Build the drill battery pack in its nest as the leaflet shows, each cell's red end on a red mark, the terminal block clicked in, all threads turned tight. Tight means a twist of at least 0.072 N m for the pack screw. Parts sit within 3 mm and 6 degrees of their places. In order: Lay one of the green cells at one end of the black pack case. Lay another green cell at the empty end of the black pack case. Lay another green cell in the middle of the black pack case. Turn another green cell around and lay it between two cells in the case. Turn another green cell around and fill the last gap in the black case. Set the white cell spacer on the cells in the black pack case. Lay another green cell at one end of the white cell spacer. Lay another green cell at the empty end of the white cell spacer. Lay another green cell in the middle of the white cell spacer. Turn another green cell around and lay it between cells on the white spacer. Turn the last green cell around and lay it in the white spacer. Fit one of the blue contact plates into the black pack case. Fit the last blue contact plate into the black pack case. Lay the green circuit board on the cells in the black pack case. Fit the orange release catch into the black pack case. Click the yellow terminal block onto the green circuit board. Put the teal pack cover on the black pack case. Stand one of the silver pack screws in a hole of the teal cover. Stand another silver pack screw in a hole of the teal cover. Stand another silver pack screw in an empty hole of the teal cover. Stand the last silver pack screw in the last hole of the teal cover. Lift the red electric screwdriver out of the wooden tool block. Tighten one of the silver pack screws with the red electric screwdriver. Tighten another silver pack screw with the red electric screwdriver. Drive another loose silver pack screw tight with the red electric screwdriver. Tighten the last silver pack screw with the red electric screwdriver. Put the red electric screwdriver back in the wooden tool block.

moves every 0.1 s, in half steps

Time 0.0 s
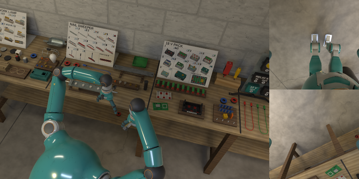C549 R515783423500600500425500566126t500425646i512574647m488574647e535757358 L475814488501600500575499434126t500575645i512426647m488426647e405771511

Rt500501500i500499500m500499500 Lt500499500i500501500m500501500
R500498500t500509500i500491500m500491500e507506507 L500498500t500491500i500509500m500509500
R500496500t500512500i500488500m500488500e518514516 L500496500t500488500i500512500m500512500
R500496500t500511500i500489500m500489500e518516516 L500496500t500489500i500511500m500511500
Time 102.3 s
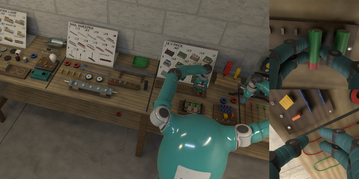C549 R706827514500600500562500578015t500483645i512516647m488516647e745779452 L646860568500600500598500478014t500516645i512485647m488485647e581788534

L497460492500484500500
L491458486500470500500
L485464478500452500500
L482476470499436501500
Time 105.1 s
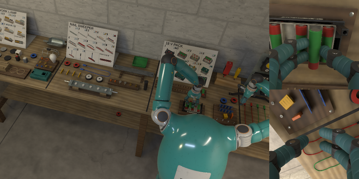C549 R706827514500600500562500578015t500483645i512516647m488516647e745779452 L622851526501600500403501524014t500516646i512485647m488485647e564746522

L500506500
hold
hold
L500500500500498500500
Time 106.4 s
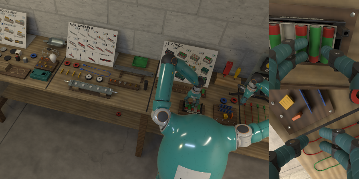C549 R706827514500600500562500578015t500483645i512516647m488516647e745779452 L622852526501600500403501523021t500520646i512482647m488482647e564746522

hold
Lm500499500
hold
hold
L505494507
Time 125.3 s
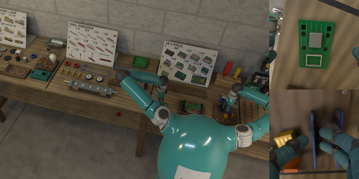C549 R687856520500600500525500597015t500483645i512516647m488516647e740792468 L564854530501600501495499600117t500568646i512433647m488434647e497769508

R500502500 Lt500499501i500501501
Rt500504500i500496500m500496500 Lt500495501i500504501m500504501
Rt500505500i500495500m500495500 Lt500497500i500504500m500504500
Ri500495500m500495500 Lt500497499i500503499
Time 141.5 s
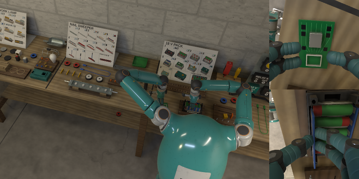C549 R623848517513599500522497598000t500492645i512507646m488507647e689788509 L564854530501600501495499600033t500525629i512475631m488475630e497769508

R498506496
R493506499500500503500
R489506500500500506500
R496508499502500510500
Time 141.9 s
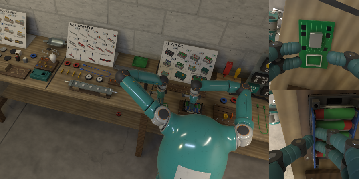C549 R622849517511599501522497598000t500492645i512507646m488507647e689789509 L564854530501600501495499600033t500525629i512475631m488475630e497769508

R503508497503500514500
R507508498505500515500
R507510498503500514500
R506510500
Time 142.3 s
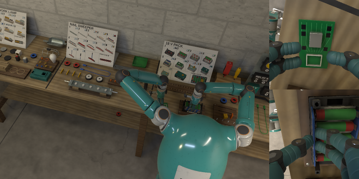C549 R623851517500600504522496597000t500492645i512507646m488507647e696792507 L564854530501600501495499600033t500525629i512475631m488475630e497769508

R503510500
R500508500
hold
hold
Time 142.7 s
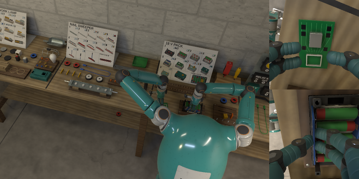C549 R624851516500600504522496597000t500492645i512507646m488507647e697793506 L564854530501600501495499600033t500525629i512475631m488475630e497769508

Rt500504498i500498499m500496498
Rt500499500i500499500m500499500
Rt500498500i500501500m500502500
Rt500497500i500503500m500503500
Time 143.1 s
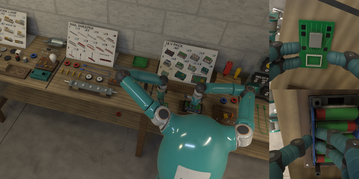C549 R624852516500600504522496597001t500490645i512508646m488508647e697793506 L564854530501600501495500600033t500525629i512475631m488475630e497769508

Rt500497500i500504500m500504500
Rt500495500i500506500m500507500
Ri500504500
Rm500503499
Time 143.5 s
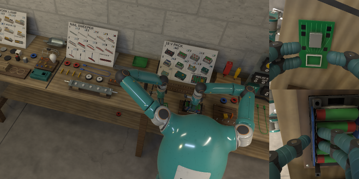C549 R623852516500600504522496597012t500485645i512514646m488514647e697793507 L564854530501600501495499600033t500525629i512475631m488475630e497769508

hold
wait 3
L500508500
L500516500
L500518500
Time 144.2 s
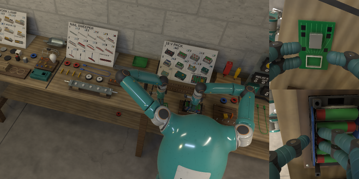C549 R623852516500600504522496597012t500485645i512514646m488514646e697793507 L564856530501600501495500600033t500525629i512475631m488475630e497770509

L500516500
L500510500
hold
hold
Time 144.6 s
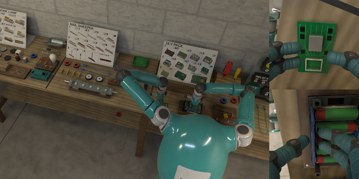C549 R623852516500600504522496597012t500485645i512514646m488514646e697793507 L564858530501600501495499600033t500525629i512475631m488475630e498770510

L500510500
L500520503500502500500
L502534504e515502516
L502542504e519506520
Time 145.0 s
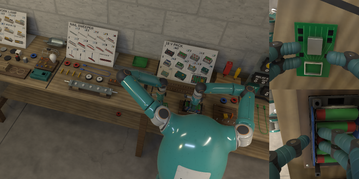C549 R623852516500600504522496597012t500485645i512514646m488514646e697793506 L564863530501600500496500600033t500525629i512475631m488475630e499771512

L500536503e511510515
L499528499
L500514500
hold
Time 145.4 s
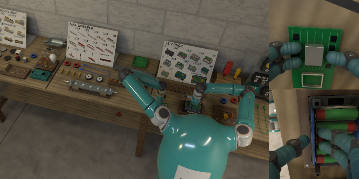C549 R623852516500600504522496597012t500485645i512514646m488514646e697793507 L564869530501600500496500600033t500525629i512476630m488476630e501773514

hold
Lt500496501i500504501m500504501
hold
Lt500496500m500505500
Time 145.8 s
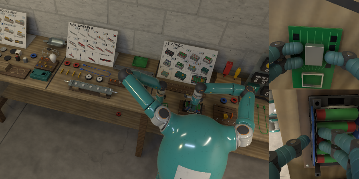C549 R623852516500600504522496597012t500485645i512514646m488514646e697793507 L564868530501600501496499600028t500523629i512478630m488478631e501773514

Lt500497500i500505500m500505500
Li500505500m500505500
Lt500498500m500505500
Lt500500501i500499500m500499500
Lt500499499i500501499m500501499
Lt500496497i500503498m500504498
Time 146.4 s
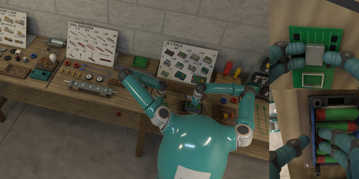C549 R623852516500600504522496597012t500485645i512514646m488514646e697793507 L564868530501600501496499600022t500520629i512481630m488481630e501773514

Lt500494497i500506498m500506498
Lm500506498
Li500506498m500506498
Lt500494497m500506498
hold
Lt500493497m500506498
R500498500
R503490500500502500500 L500488500
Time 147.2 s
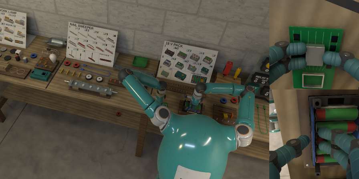C549 R623851516500600504522496597012t500485645i512514646m488514646e697793507 L564868530501600500496500600019t500519628i512483630m488483630e501773514

R511480500500506500500t500497500i500503500m500503500 L500470500
R531476496500518500500 L506450500500502500500
R556480492500534500500 L515436498
R585490491499552501500 L534442496500504500500
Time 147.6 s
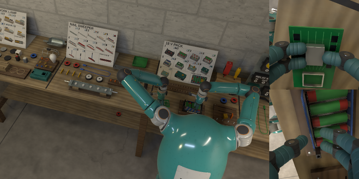C549 R632847515501600504540496591018t500482645i512517646m488517646e704790504 L566857530501600501497499600019t500519629i512483630m488483630e499770511

R607496487497566500500 L554456495499508501500
R617498485497572500500e599486428 L575470495499510501500e566472544
R620498485497574500500e597484415 L593480493500512500500e587472550
R623500485497576500500e592486406 L611484491500514500500e607474558
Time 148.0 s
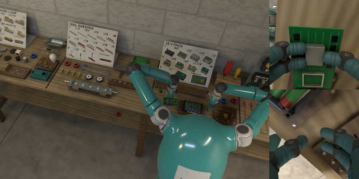C549 R658846512501600502582498557018t500482645i512517646m488517646e725788488 L584851529501600500505500600019t500519629i512483630m488483630e512764520

R623500485497576500500e582488399 L620486488500516500500e618482552
R623498485499576501500e572484392 L626482491501516499500e625482544
R618498484499574501500e561484390 L623484491500516500500
R608498486500568500500e544480399 L613486490500514500500i500505499m500507498
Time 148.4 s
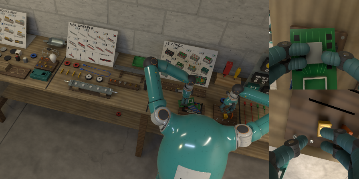C549 R684846508500600500600500504018t500482645i512517646m488517646e741785465 L611848527500600500517500598016t500518629i512487628m488483630e539760529

R594498489500560500500 L596492490501512499500t500493497i500504499m500508497
R566498493500542500500 L563500493501508499500
R542502495499526499500 L541518494500504497500
R525502499499512499500 L524526495
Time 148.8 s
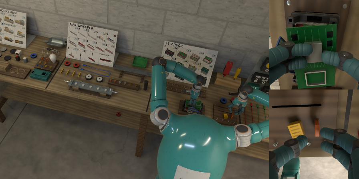C549 R697846507500600500597500475018t500482645i512517646m488517646e745782451 L623848526501600500523500597014t500518629i512490627m488483631e553761531

Lt500492496i500501501m500510497
hold
hold
hold
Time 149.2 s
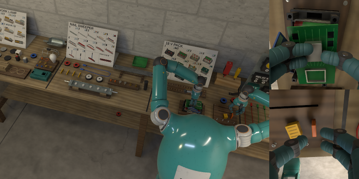C549 R697846507500600500597500475018t500482645i512517646m488517646e745782451 L624848525501600500523500597013t500518630i512491628m488483632e554761532

Li500501500m500510494
hold
L496500504
L498496514
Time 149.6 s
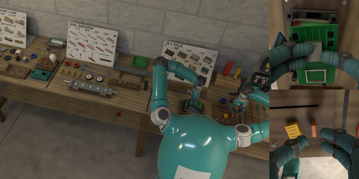C549 R697846507500600500597500475018t500482645i512517646m488517646e745782451 L624848526500600500523499597013t500518630i512492628m488483632e554761532

L494494521
L478492524
L457492523
L436492522t500493497m500511494
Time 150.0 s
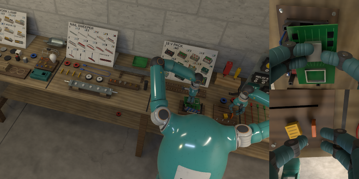C549 R697846507500600500597500475018t500482645i512517646m488517646e745782451 L618846531500600501523499597013t500517630i512492628m488483632e549761531

L424496517
L418498512499500499500
L415502506
L414506502m500512493e418504474
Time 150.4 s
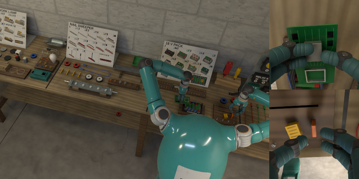C549 R697846507500600500597500475018t500482645i512517646m488517646e745782451 L602846533501600500523499597013t500517630i512492628m488483632e531762528

L414508499e418504468
L414506499497500500500e415508462
L414508499e418514460
L421512500499500499500e427514458
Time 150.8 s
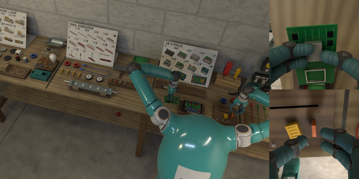C549 R697846507500600500597500475018t500482645i512517646m488517646e745782451 L583847533502600499523500597013t500518631i512492628m488483632e513764520

L429524500
L446534502
L461544504
L472550504
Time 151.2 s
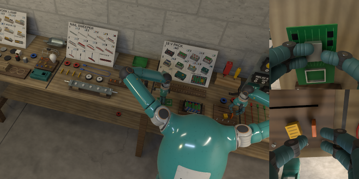C549 R697846507500600500597500475018t500482645i512517646m488517646e745782451 L570856534502600499523501597013t500518631i512492628m488483632e503769514

L479548505
L485540505
L492524503
L497510500
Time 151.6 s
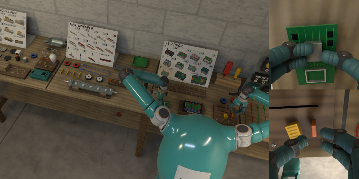C549 R697846507500600500597500475018t500482645i512517646m488517646e745782451 L567863534502600499523501597013t500518631i512492628m488483632e502772515

hold
hold
L497506500504500498500
L499514499507500498500
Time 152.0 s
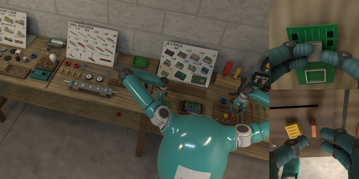C549 R697846507500600500597500475018t500482645i512517646m488517646e745782451 L567864534502600501523499597013t500518631i512492628m488483632e501773515

L499514499504500498500
L501510501501500499500m500512492
L501506501
L500504500t500495498m500509495
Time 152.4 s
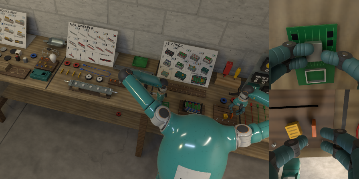C549 R697846507500600500597500475018t500482645i512517646m488517646e745782451 L567866534503600502523497597013t500518631i512492628m488484631e501774515

Lt500498499m500503499
Lt500501500i500499500m500499500
Lt500502500i500497500m500498500
Lt500504500i500496500m500496500
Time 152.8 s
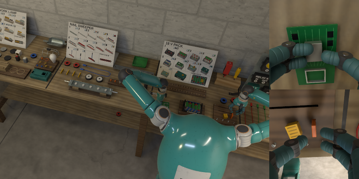C549 R697846507500600500597500475018t500482645i512517646m488517646e745782451 L567867534503600502523497597015t500519631i512490628m488482631e501774515

Lt500505500i500494500m500495500
Lt500507500i500487502m500493500
Lt500505499i500488502m500495499
Li500489502
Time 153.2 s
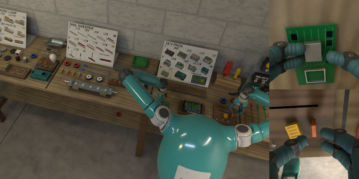C549 R697846507500600500597500475018t500482645i512517646m488517646e745782451 L567866534503600502523497597029t500525630i512481629m488477631e501774515

Li500492502
Li500493503
Li500493503
L501500499
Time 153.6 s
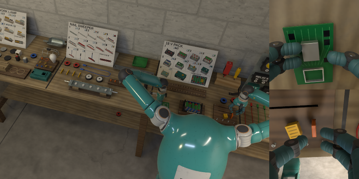C549 R697846507500600500597500475018t500482645i512517646m488517646e745782451 L567866535503600502523497597033t500526630i512476629m488475631e501774515

L500488497499494501500i500494503
L499472499497486503500
L500464500499484504500i500501500e501478493
L500466500499484504500i500504499
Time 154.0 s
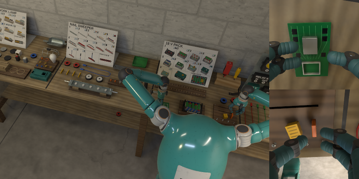C549 R697846507500600500597500475018t500482645i512517646m488517646e745782451 L567860534501600501514499599035t500526630i512472632m488475631e501771514

L500478500
hold
L500500500
hold
R497500500500498500500
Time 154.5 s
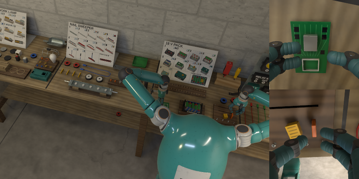C549 R697846507500600500597500475018t500482645i512517646m488517646e745782451 L567859534500600501511499599034t500526630i512475631m488475631e501770514

R485498502500490500500
R466494507501480501500
R434490513501460501500
R406484517500442500500
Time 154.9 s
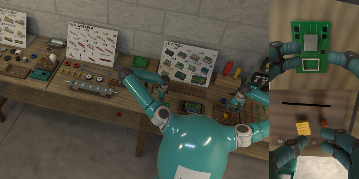C549 R689845508500600500600500492018t500482645i512517646m488517646e744783457 L567858534500600501511499599034t500526630i512475631m488475631e501770514

R386482520499430499500
R375480524500424500500e434504616
R371480522500420500500e423502614
R369480521500420500500e410500607
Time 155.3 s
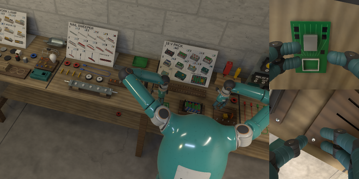C549 R663840513501600500589499546018t500482645i512517646m488517646e730784482 L567859534500600501511499599034t500526630i512475631m488475631e501770514

R368480522499420501500e398498599
R371480522500420503500
R382484519500426503500
R396482518501436501500
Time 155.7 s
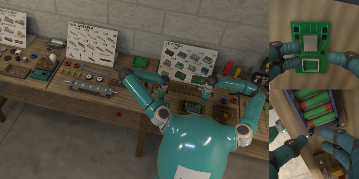C549 R635836518500600499548500588018t500482645i512517646m488517646e707784501 L567859534500600501511499599034t500526630i512475631m488475631e501770514

R423488513500454500500
R452494508500470500500
R480498504501486501500
R496498502
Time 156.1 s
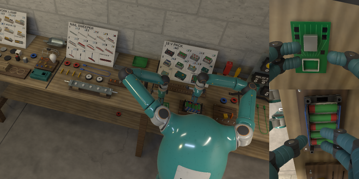C549 R624834520501600500525500597018t500482645i512517646m488517646e696784506 L567859534500600501511499599034t500526630i512475631m488475631e501770514

hold
hold
R503510497502500507500i500501500
R505520491502500515500t500503499i500498499m500498499
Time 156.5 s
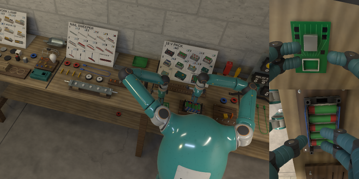C549 R624835520498600501525500597018t500482645i512517646m488517646e697785506 L567859534500600501511499599034t500526630i512475631m488475631e501770514

R511532485505500527500t500502500i500499500m500498500
R512540481509500535500
R511536483508500529500t500504498i500497499m500496499
R507526487505500521500t500500501i500499501m500500501
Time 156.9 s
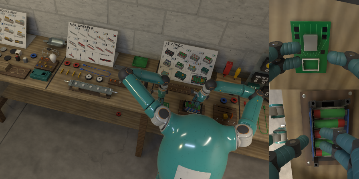C549 R626843516478597506525500597014t500484645i512516646m488515646e711795500 L567859534500600501511499599034t500526630i512475631m488475631e501770514

Rt500502500i500499500m500499500
R500504500500500503500t500504499i500498499m500497499
Rt500499500i500501500m500501500
hold
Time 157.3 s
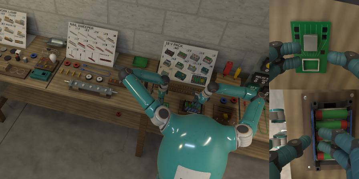C549 R626844516473596507524500597009t500487644i512514645m488513646e714797498 L567859534500600501511499599034t500526630i512475631m488475631e501770514

R500502500
R497514500t500498501i500501501
R494526500
R492530500
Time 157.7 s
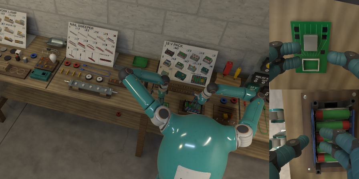C549 R625846516473596507524500597015t500484645i512516647m488515646e713799498 L567859534500600501511499599034t500526630i512475631m488475631e501770514

R493526502
R496516502
hold
hold
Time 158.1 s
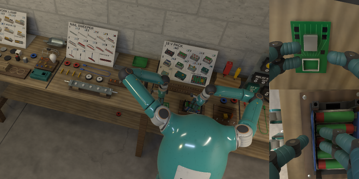C549 R624851516473596507524500597015t500483645i512516647m488515646e713801499 L567859534500600501511499599034t500526630i512475631m488475631e501770514

Rt500504500i500495500m500496500
Rt500505500
Rt500505500i500494500m500495500
Rt500505500i500494500m500495500
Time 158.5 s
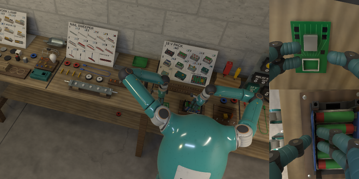C549 R624851516473596507524500597006t500488645i512511647m488511646e713801499 L567859534500600501511499599034t500526630i512475631m488475631e501770514

Rt500505500i500494500m500495500
Rt500505500i500494500m500495500
Rt500501500i500499499m500495500
Rt500503498i500497498m500499499
